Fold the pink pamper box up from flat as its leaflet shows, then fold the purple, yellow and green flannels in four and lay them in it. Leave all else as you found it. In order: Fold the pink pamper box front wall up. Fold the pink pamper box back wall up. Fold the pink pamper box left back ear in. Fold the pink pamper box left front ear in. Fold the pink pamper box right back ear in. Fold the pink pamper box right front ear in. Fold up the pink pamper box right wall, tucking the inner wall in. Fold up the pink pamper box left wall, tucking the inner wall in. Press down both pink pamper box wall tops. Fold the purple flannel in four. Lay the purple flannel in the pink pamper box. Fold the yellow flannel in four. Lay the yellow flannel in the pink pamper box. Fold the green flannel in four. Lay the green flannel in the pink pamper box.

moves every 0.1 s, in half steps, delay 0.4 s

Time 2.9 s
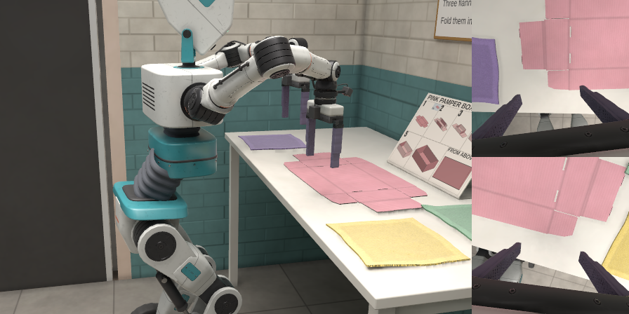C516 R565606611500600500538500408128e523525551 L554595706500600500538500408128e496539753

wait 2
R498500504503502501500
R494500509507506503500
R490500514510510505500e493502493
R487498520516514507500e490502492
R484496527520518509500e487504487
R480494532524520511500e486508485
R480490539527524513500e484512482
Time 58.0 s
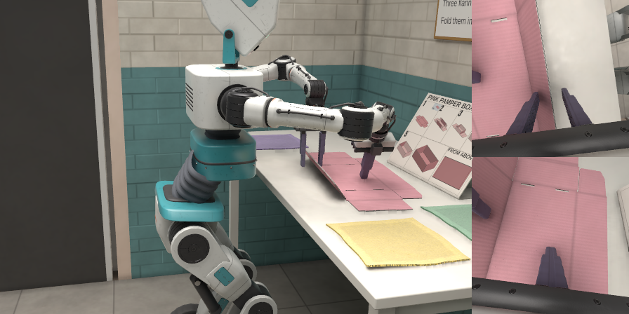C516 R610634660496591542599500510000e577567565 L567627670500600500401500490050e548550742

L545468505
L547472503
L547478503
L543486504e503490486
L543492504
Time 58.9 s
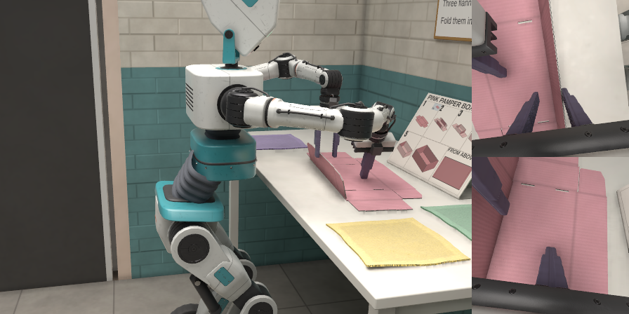C516 R610634660496591542599500510000e577567565 L581619671500600500400500490050e549547738

L540522503
L535526504
L530528502
L525530503
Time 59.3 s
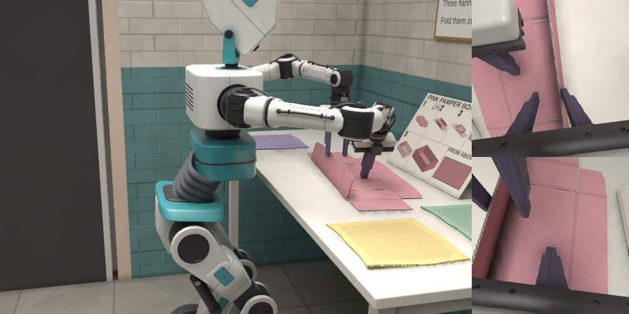C516 R610634660496590542599499510000e577567565 L589619672499600500400499490050e550549736

L523532502
L520538502
L520544502
L518548503
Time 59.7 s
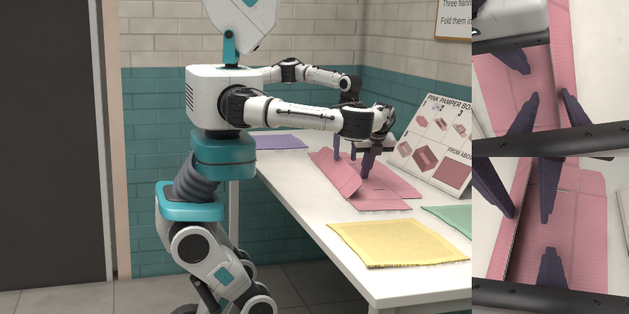C516 R611634660497590542599499510000e577567565 L597624673499600500401499490050e552553732

L518552503e502514499
L515554502
L514556503
hold
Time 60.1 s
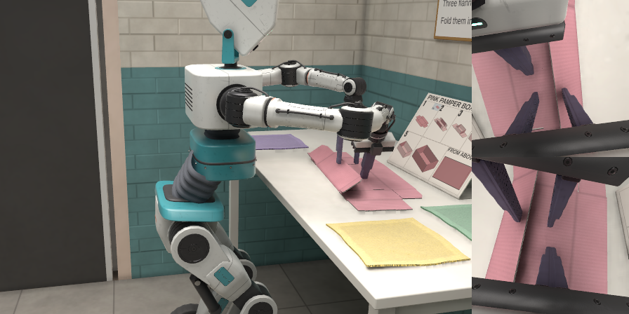C516 R611634660497590542599498510000e577567565 L599626673497600499401497490051e553555730

hold
hold
hold
hold
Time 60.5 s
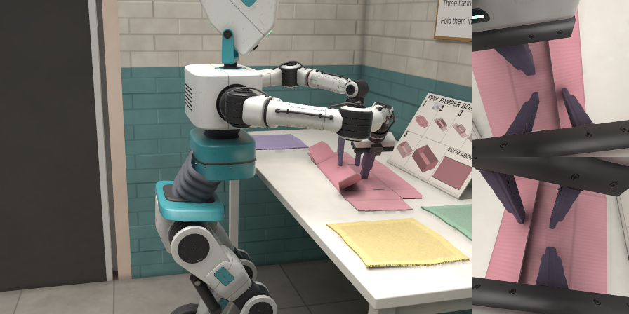C516 R611634660497590543599498510000e577567565 L601630673497600499401497490050e553556729

L500520500
L496508500
L488492500
L478474499
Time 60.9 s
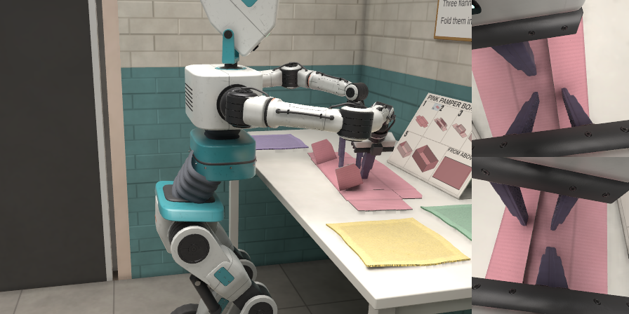C516 R611634660497590543599499510000e577567565 L601630673498600499400498490050e553556729

L470466498
L465466496
L457472496
L455478495
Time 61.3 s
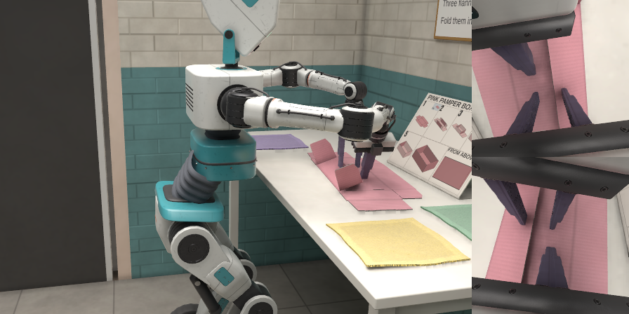C516 R611634660496590543599499510000e577567565 L600628673499600500401499490050e553555731

L453488497e490480518
L450496496
L453504497
L457508496
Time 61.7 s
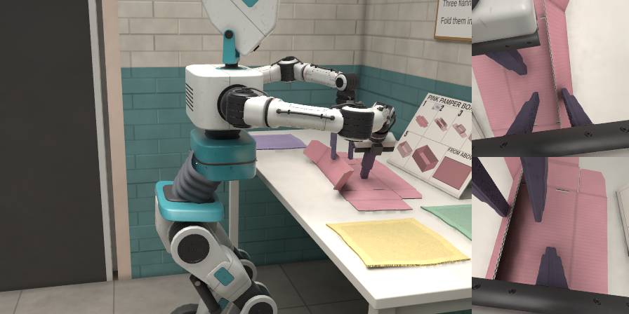C516 R611634660496590543599499510000e577567565 L592621672500600500401500490050e551550735

L465512496
L472516496
L485512498
hold
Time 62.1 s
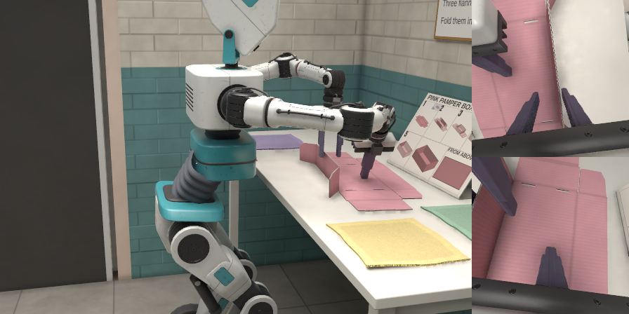C516 R611634660496590542599499510000e577567565 L581619671501600500401501490050e549548739

hold
R496506500 L506504501500500500493
R496500500 L508506502
R493494500 L508506502
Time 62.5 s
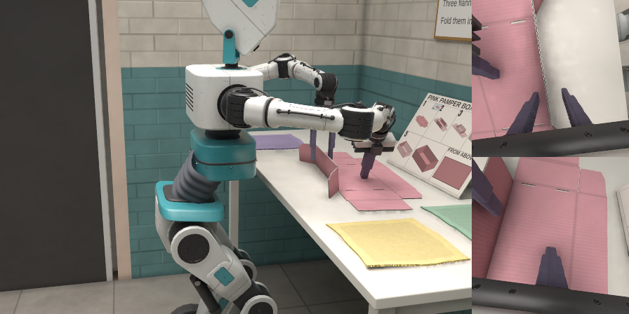C516 R611634660496590542599499510000e577567565 L575622670500600500401500490050e548548740

R494486501 L508506502500500500493
R496482500 L508508502
R497486499 L508508502500500500493
R500492500
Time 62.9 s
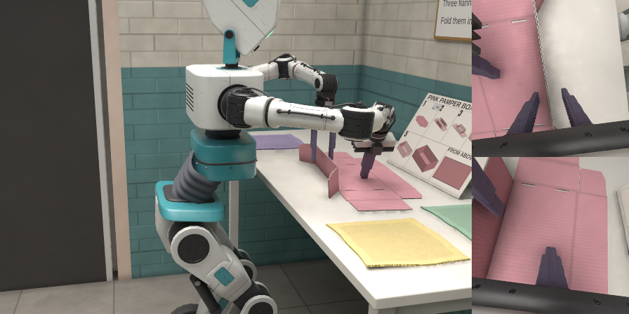C516 R610634660496591542599500510000e577567565 L576622671500600500401500490042e548549740

L501500502500500500493
hold
L500500500
hold
